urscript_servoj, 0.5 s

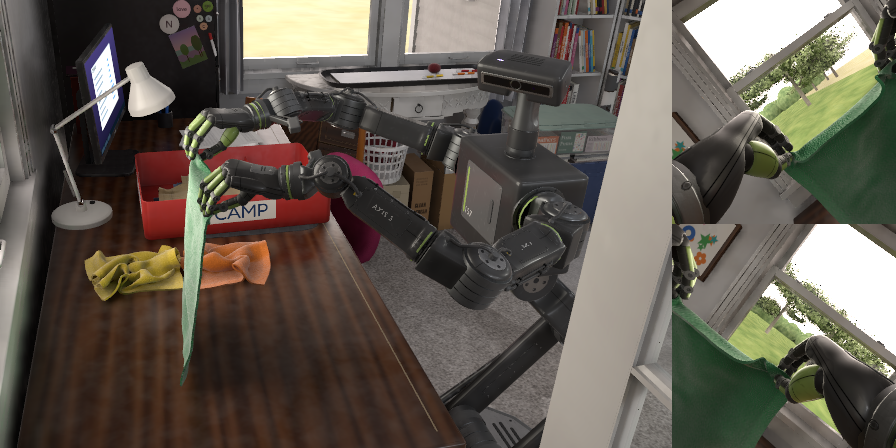R joints 105 30 -85 77 48 -40 51, 715 -90 415, 65 20 -74, 70 22 68, 1, tips 18 43 122, 21 59 126, 4 58 125, -13 52 122, -28 54 110. L joints 95 35 -68 77 50 -44 35, 716 149 414, 65 -19 -74, -71 21 -68, 0, tips 14 -42 123, 21 -57 126, 4 -56 126, -12 -50 122, -28 -52 110. Torso joints 345. Base. Camera 842 1271 956, -27 -85 -45, -96 28 5
servoj([1.8341, 0.5314, -1.4799, 1.3371, 0.8355, -0.6971, 0.8818]) # right
rq_move(253) # right
set_thumb([0.018, 0.043, 0.122]) # right
set_index([0.021, 0.059, 0.126]) # right
set_middle([0.004, 0.058, 0.125]) # right
set_ring([-0.013, 0.052, 0.122]) # right
set_little([-0.028, 0.054, 0.110]) # right
servoj([1.6581, 0.6143, -1.1835, 1.3498, 0.8709, -0.7628, 0.6076]) # left
rq_move(255) # left
set_thumb([0.014, -0.042, 0.123]) # left
set_index([0.021, -0.057, 0.126]) # left
set_middle([0.004, -0.056, 0.126]) # left
set_ring([-0.012, -0.050, 0.122]) # left
set_little([-0.028, -0.052, 0.110]) # left
set_torso([0.345])
set_base([0.000, 0.000, 0.0000])

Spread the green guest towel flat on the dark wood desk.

servoj([1.8243, 0.6182, -1.4879, 1.5150, 0.9327, -0.7886, 0.8525]) # right
rq_move(255) # right
set_thumb([0.017, 0.056, 0.117]) # right
set_index([0.020, 0.048, 0.122]) # right
set_middle([0.004, 0.053, 0.123]) # right
set_little([-0.028, 0.055, 0.110]) # right
servoj([1.6300, 0.7061, -1.1873, 1.5147, 0.9774, -0.8669, 0.5839]) # left
set_thumb([0.017, -0.055, 0.118]) # left
set_index([0.020, -0.046, 0.122]) # left
set_middle([0.004, -0.050, 0.123]) # left
set_ring([-0.012, -0.049, 0.122]) # left
set_base([0.000, 0.000, 0.0003])
